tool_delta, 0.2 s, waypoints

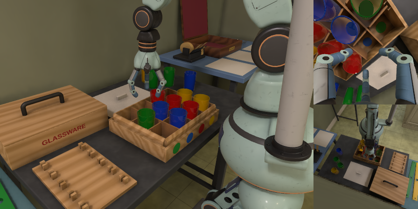R -27 357 791, -1 100 -1, -88 0 47, 71, tips 0 -44 147, 38 22 147, -37 22 146. Base. Camera 482, 1 46 89, 100 -3 0

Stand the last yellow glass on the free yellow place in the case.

R411552499499499502501t500500500i501501500m500500500 B501500500
